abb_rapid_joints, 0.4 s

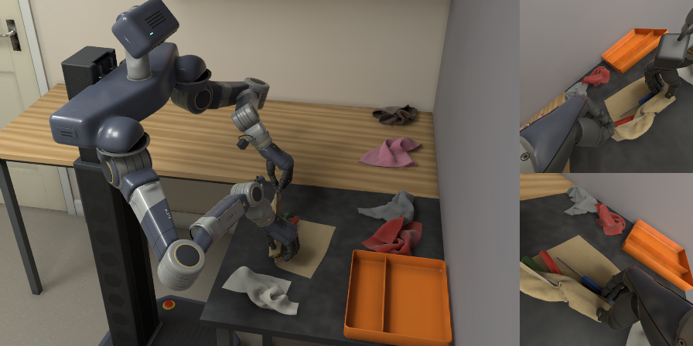R joints 35 63 -100 108 38 -70 73, 425 -20 36, -17 16 -97, 97 18 -14, 22, tips 15 28 124, 21 66 125, 4 65 125, -13 66 122, -28 68 110. L joints 62 70 -96 136 38 -83 72, 375 143 128, 0 -9 -100, -100 4 0, 0, tips 16 -43 125, 24 -51 126, 4 -46 124, -13 -47 122, -27 -49 109. Torso joints 535. Base. Camera 761 -1295 1129, -25 81 -54, 96 29 -1
T_ROB_R: MoveAbsJ [35.5,62.9,-99.7,108.0,37.5,-69.9,73.2], vmax, fine, tool0;
T_ROB_R: g_MoveTo 22.2;
T_ROB_R: Set_thumb [15.0,28.2,123.9];
T_ROB_R: Set_index [20.8,65.6,125.4];
T_ROB_R: Set_middle [3.6,65.2,125.0];
T_ROB_R: Set_ring [-12.6,66.4,121.6];
T_ROB_R: Set_little [-27.7,67.9,109.7];
T_ROB_L: MoveAbsJ [62.0,70.2,-96.4,136.0,38.2,-82.9,72.1], vmax, fine, tool0;
T_ROB_L: g_MoveTo 0.0;
T_ROB_L: Set_thumb [16.4,-42.6,124.5];
T_ROB_L: Set_index [23.9,-51.1,126.0];
T_ROB_L: Set_middle [4.1,-45.7,124.5];
T_ROB_L: Set_ring [-12.8,-46.6,121.8];
T_ROB_L: Set_little [-27.1,-48.9,109.3];
Set_torso [535.4];
Set_base [0.0,0.0,0.0];

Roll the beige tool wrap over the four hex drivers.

T_ROB_R: g_MoveTo 9.2;
T_ROB_R: Set_thumb [15.1,32.7,123.9];
T_ROB_R: Set_index [20.8,56.8,125.5];
T_ROB_R: Set_middle [3.7,56.6,125.2];
T_ROB_R: Set_ring [-12.6,57.6,121.6];
T_ROB_R: Set_little [-27.8,57.2,109.7];
T_ROB_L: Set_thumb [17.2,-63.9,114.6];
T_ROB_L: Set_index [19.6,-36.0,120.1];
T_ROB_L: Set_middle [5.0,-41.4,122.6];
T_ROB_L: Set_ring [-12.8,-46.5,121.8];
